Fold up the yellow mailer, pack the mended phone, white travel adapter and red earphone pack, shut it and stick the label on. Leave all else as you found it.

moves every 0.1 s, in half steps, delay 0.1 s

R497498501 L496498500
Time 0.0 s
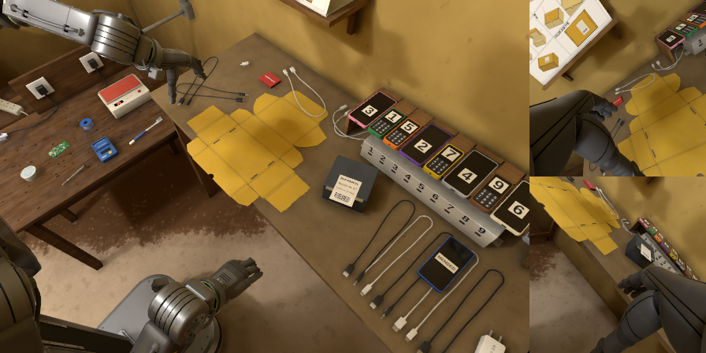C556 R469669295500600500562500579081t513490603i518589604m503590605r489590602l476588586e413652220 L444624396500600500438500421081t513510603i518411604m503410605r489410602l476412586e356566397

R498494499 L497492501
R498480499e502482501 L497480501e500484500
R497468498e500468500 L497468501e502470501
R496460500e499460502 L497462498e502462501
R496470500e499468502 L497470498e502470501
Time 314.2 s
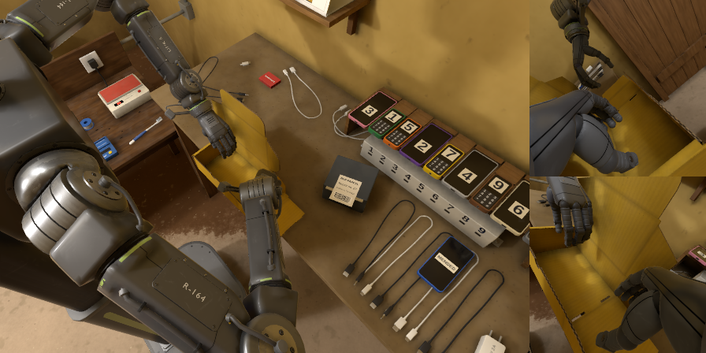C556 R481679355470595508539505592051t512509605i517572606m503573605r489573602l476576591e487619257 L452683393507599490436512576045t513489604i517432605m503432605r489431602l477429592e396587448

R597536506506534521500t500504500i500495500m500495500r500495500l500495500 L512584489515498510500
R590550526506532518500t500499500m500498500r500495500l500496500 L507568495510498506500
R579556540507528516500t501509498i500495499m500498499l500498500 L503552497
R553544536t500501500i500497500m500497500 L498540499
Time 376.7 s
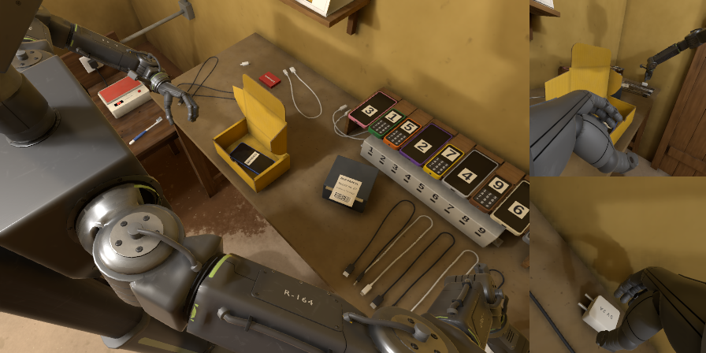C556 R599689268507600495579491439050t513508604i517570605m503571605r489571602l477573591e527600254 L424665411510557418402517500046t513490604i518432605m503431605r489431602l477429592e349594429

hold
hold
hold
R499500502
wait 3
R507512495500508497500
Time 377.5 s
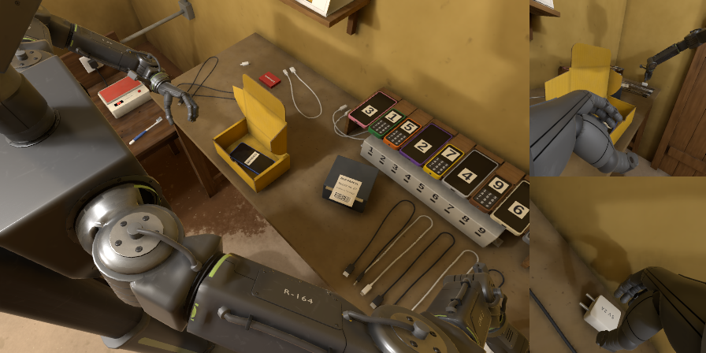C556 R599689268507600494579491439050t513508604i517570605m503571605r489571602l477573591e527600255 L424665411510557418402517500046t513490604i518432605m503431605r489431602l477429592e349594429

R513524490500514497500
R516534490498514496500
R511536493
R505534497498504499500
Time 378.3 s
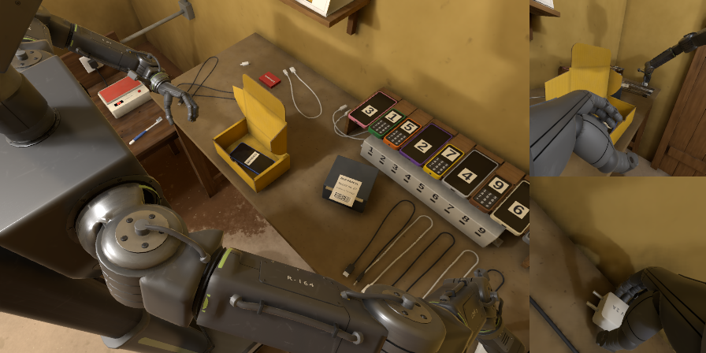C556 R602698267508599493574490434050t513508604i517570605m503571605r489571602l477573591e528607262 L424665411510557418402517500046t513490604i518432605m503431605r489431602l477429592e349594429

hold
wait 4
R497496497
hold
hold
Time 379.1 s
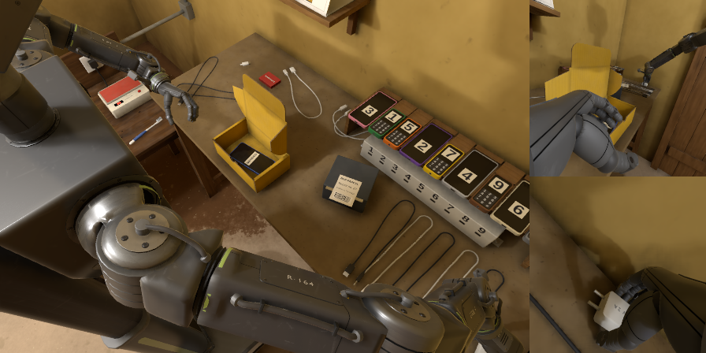C556 R602698267508599493574489434050t513508604i517570605m503571605r489571602l477573591e528608263 L424665411510557418402517500046t513490604i518432605m503431605r489431602l477429592e349594429

R498498499
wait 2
Rt500503500i500497500m500497500r500497500l500495500
Rt500509500i500491500m500492500r500492500l500493500
Rt500502500i500499500m500499500r500494500
Rt500509499i500496500m500498500r500494500l500495500
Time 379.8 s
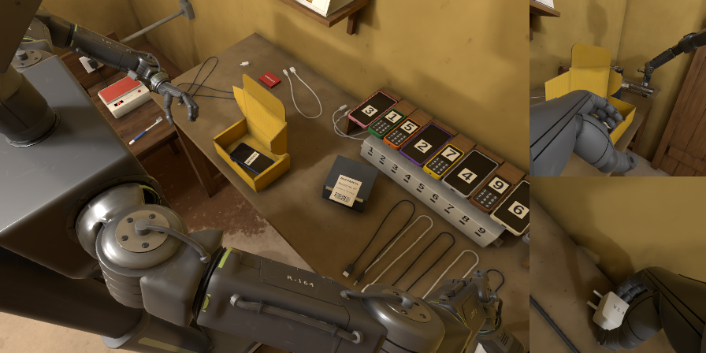C556 R602698267508599493574489434043t513511605i517567605m503567605r489568602l477569591e528608263 L424665411510557418402517500046t513490604i518432605m503431605r489431602l477429592e349594429

Rt500499500i500496500m500496500l500495500
Rr500499500
Ri500501500m500495500
Rt500508499i500499500m500500499r500499500l500498500
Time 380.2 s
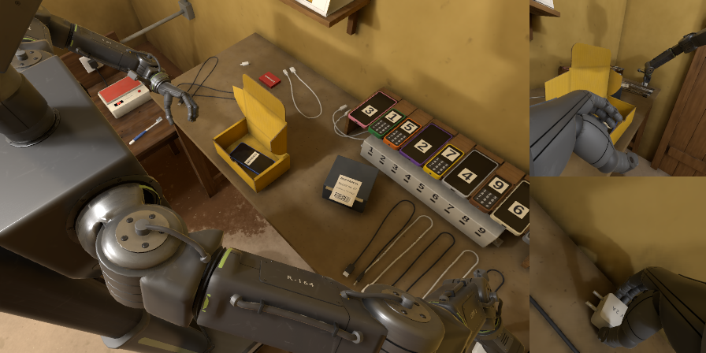C556 R602698267508599493574489434039t513512605i517563605m503563605r489564603l477562591e528608263 L424665411510557418402517500046t513490604i518432605m503431605r489431602l477429592e349594429

Rt501517497i500493499m500499499r500498499
Rt502525495i500488498m500496499r500496499
Rm500494499
Ri500486497m500492498l500498500
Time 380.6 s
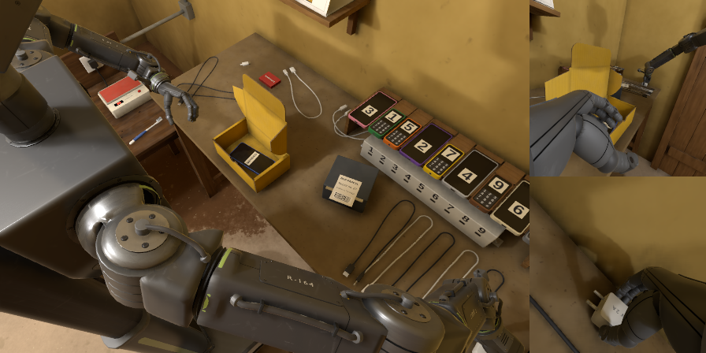C556 R602698267508599493574489434035t513516604i517564605m503564605r489563602l477561591e528608263 L424665411510557418402517500046t513490604i518432605m503431605r489431602l477429592e349594429

hold
R498492499t500522494
R497484500
R497478500
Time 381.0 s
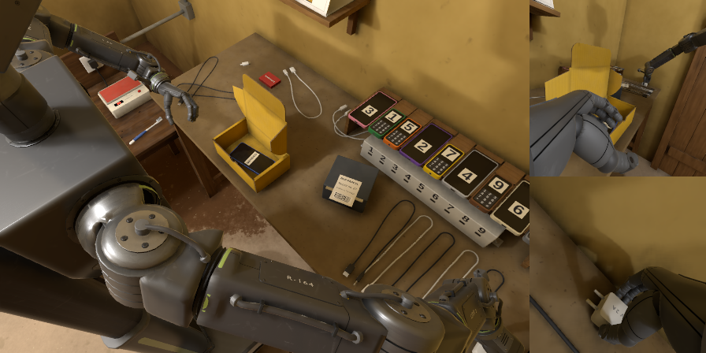C556 R602698267508599493574489434035t514516605i517563605m503563605r489563602l477559591e528607263 L424665411510557418402517500046t513490604i518432605m503431605r489431602l477429592e349594429

R494474501
R489458507
R481442513
R476430519e497448463
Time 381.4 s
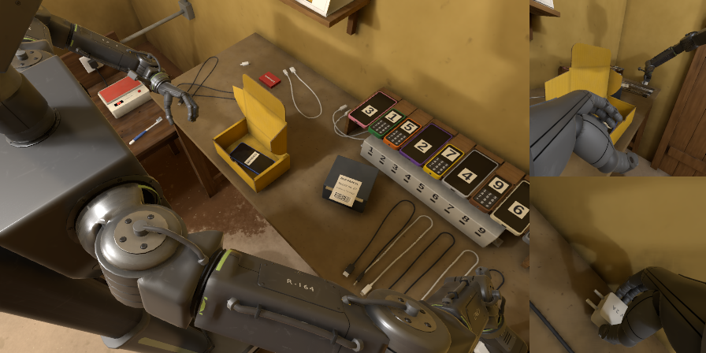C556 R602694267508599493574489434035t514516605i517563605m503563605r489563602l477559591e528605260 L424665411510557418402517500046t513490604i518432605m503431605r489431602l477429592e349594429

R474424522e492450460
R474422522e491456461
R473426519e488466461
R480446515e491476474
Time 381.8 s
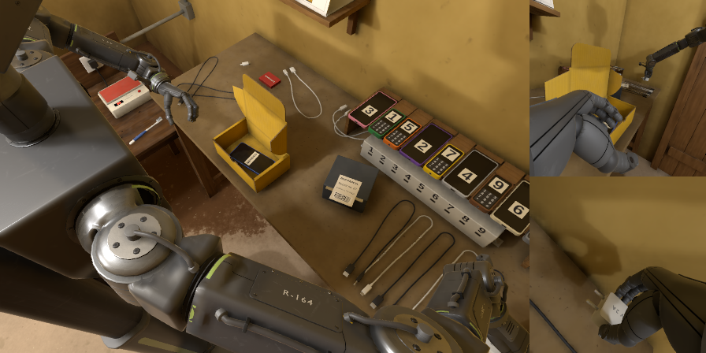C556 R598683270508599493574489434035t514516605i517563605m503563605r489563602l477559591e527597253 L424665411510557418402517500046t513490604i518432605m503431605r489431602l477429592e349594429

hold
R495486503
Rt499522494m501493499r501497500
hold
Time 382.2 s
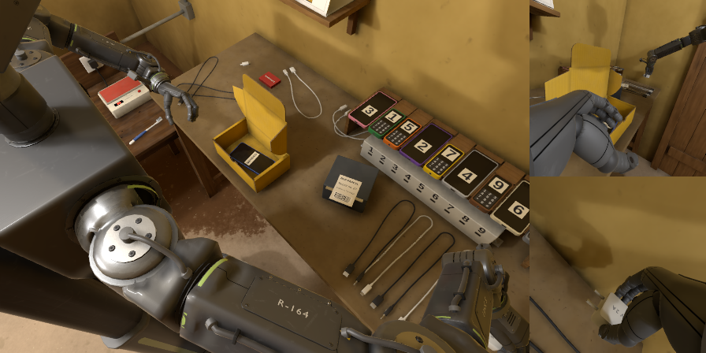C556 R596676272508599493574489434035t514516605i517563605m503563605r489563602l477559591e525594250 L424665411510557418402517500046t513490604i518432605m503431605r489431602l477429592e349594429

hold
R466496522503486505500
R435494547505472509500
R408492567508458512500
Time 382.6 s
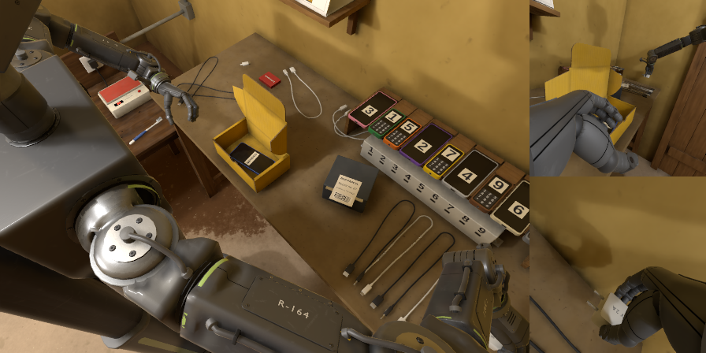C556 R595676273507599493575490435035t513516604i518563605m504563605r490563603l477559591e525594249 L424665411510557418402517500046t513490604i518432605m503431605r489431602l477429592e349594429

R399490575508454515500
R395490576510452516500
R395490579510452516500
R395490579510450516500
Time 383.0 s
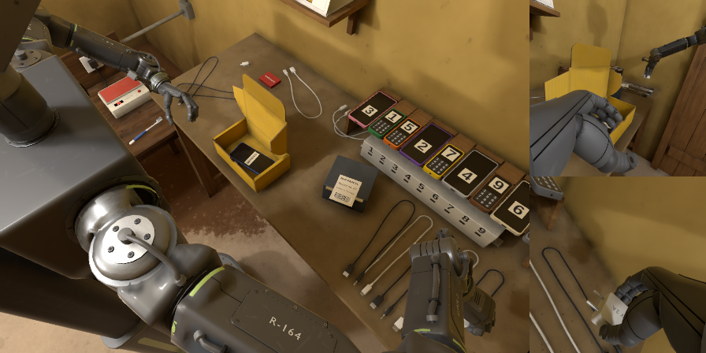C556 R581675284501600498588498453035t513516604i518563605m504563605r490563603l477559591e521592242 L424665411510557418402517500046t513490604i518432605m503431605r489431602l477429592e349594429

R394490581510450516500
R394490578512450517500e493492486
R392490579512450517500
R394490581512450517500
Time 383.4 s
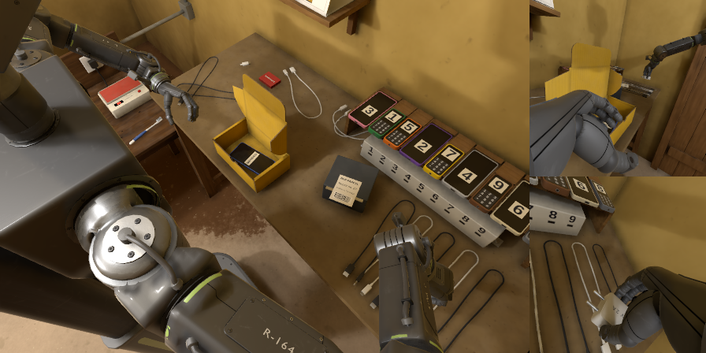C556 R562674298492600503598508481035t513516604i518563605m504563605r490563603l477559591e519592238 L424665411510557418402517500046t513490604i518432605m503431605r489431602l477429592e349594429

R392492579510450516500
R394492581510450516500
R392494579513450516500
R392496579516452516500
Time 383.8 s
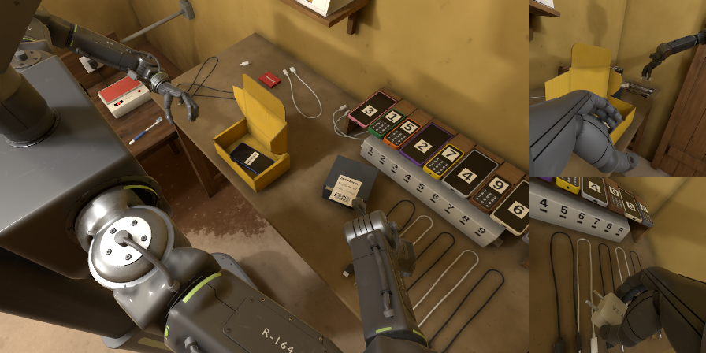C556 R548673309484599504599516504035t513516604i518563605m504563605r490563603l477559591e519591239 L424665411510557418402517500046t513490604i518432605m503431605r489431602l477429592e349594429

R391498578516452516500e518502528
R391500578518452515500e522500536
R389502580520452514500
R391504581521454515500
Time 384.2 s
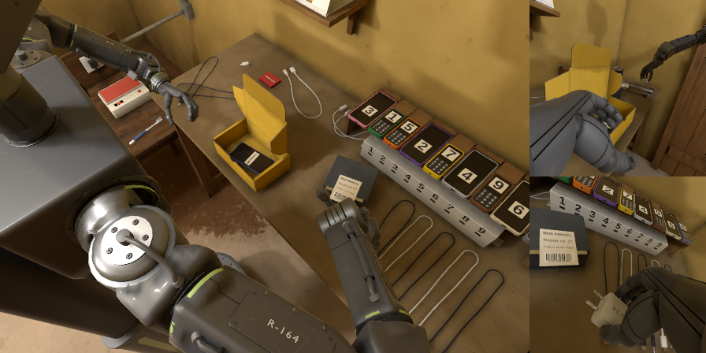C556 R531672322475597507593522531035t513516604i518563605m504563605r490563603l477559591e522592243 L424665411510557418402517500046t513490604i518432605m503431605r489431602l477429592e349594429

R391506578521454515500
R392504579521454515500
R391504578523452514500t501522494m500493498r500496499e526520566
R389504580523452514500e527520577
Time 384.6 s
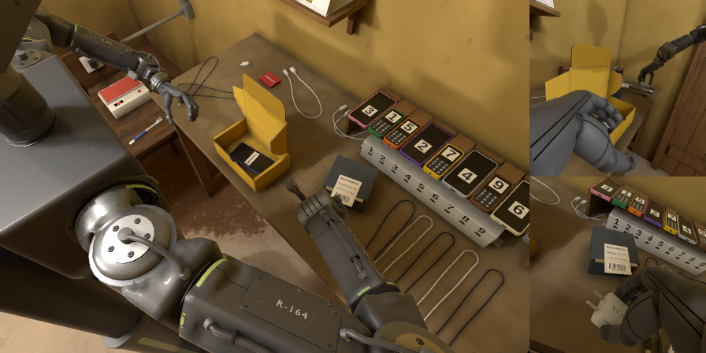C556 R515673335466594510580523555035t513516604i518563605m504563605r490563603l477559591e526594250 L424665411510557418402517500046t513490604i518432605m503431605r489431602l477429592e349594429

R391506581523454514500e526524581
R391506581523454514500e522528589
R391506581521454512500e518532593
R391506587522458505500e514540602
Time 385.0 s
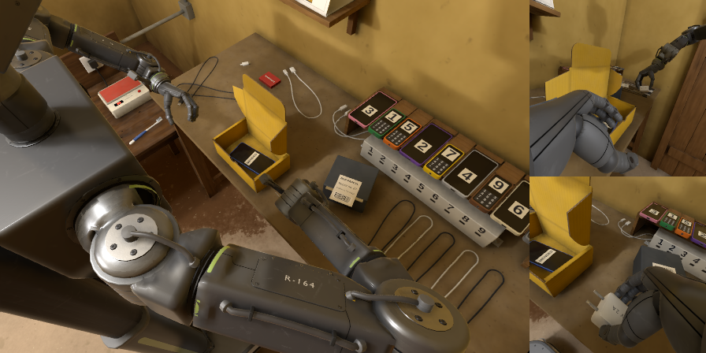C556 R498674347457590510562521575035t513516604i518563605m504563605r489563602l477559591e530597263 L424665411510557418402517500046t513490604i518432605m503431605r489431602l477429592e349594429

R395506592519464495500
R401506600517474480500
R407506605514484467500
R419506607512490458500e469560656
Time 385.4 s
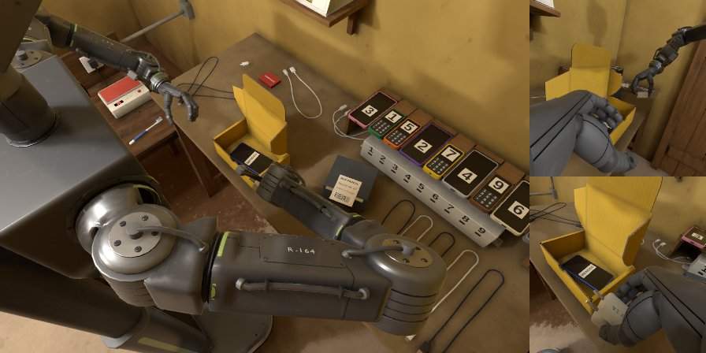C556 R482675361456589510545513588035t513516604i518563605m504563605r489563602l477559591e531604280 L424665411510557418402517500046t513490604i518432605m503431605r489431602l477429592e349594429

R433506606510496454500e459546659
R463508597503498453500
R494514586494500451500
R518526572489502454500
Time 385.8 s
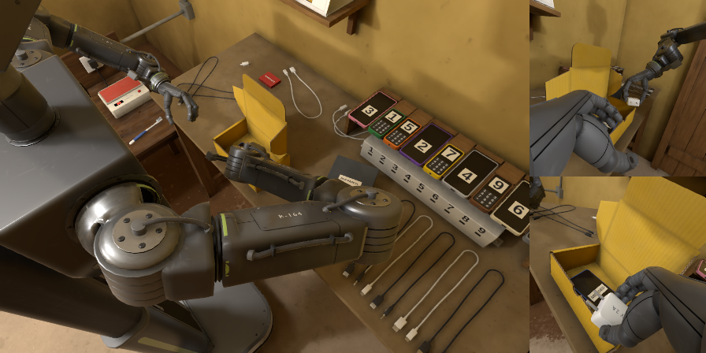C556 R472677378477597512543499590035t513515604i518563605m504563605r489563602l477559591e526612303 L424665411510557418402517500046t513490604i518432605m503431605r489431602l477429592e349594429

R528540557486502460500
R523558538489502473500e465516557
R513570519e470530533
R506566505498500493500e477532515
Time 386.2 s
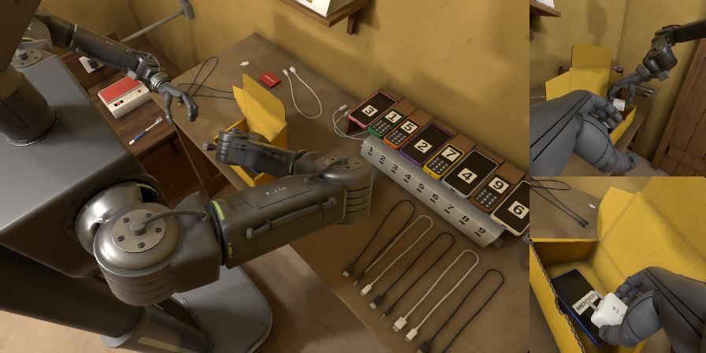C556 R476684389500600505543495590035t513515604i518563605m504563605r489563602l477559591e519614319 L424665411510556418402517500046t513490604i518432605m503431605r489431602l477429592e349594429

R501556498e482530506
R500544497
R500534497
R500522497
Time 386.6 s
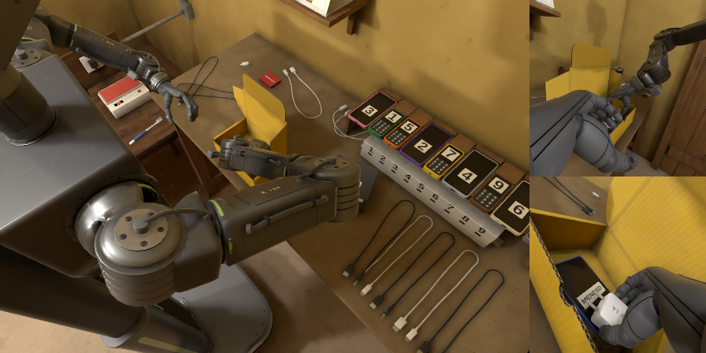C556 R477692389502600504543495590035t513515604i518563605m504563605r489563602l477559591e517617319 L424665411510557418402517500046t513490604i518432605m503431605r489431602l477429592e349594429

hold
R500504497
hold
hold
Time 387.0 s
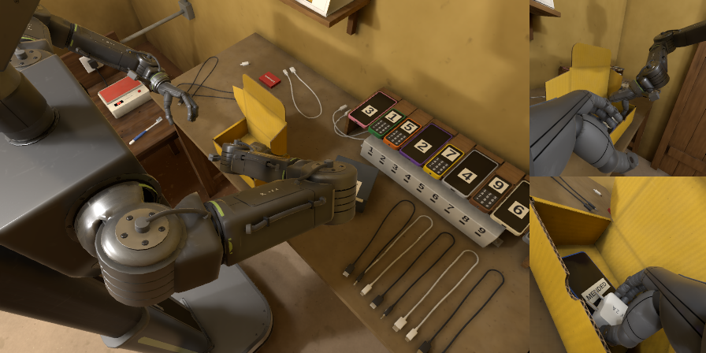C556 R477695389502600505542495590035t513515604i518563605m504563605r489563602l477559591e516619319 L424665411510556418402517500046t513490604i518432605m503431605r489431602l477429592e349594429

Rt501517496i500491498m500495499r500498500
Rt500506500i500497500m500498500r500499500
Rt500499500i500501500m500501500r500501500l500501500
Rt500499500i500501500m500502500r500502500l500502500
Rt500499500i500502500m500502500r500502500l500503500
